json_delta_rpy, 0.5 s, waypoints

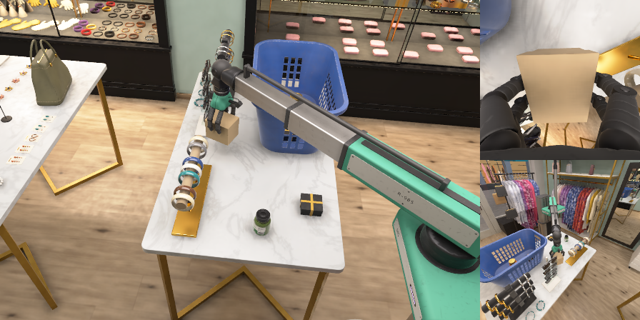R 726 -596 161, 0 0 -100, 41 91 0, 85, tips 18 -52 147, 18 49 147, -18 49 147, -18 -51 146. Camera 560 616 1135, 5 -72 -69, -99 -10 3

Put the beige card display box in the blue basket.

{"arm": {"position": {"x": 0.2, "y": 0.0, "z": 128.0}, "grip": 0.56, "thumb": {"thumb_x": 0.1, "thumb_y": 3.8, "thumb_z": 0.1}, "index": {"index_x": 0.0, "index_y": -6.6, "index_z": 0.6}, "middle": {"middle_x": 0.0, "middle_y": -6.7, "middle_z": 0.6}, "ring": {"ring_x": 0.0, "ring_y": 8.7, "ring_z": 0.2}}}
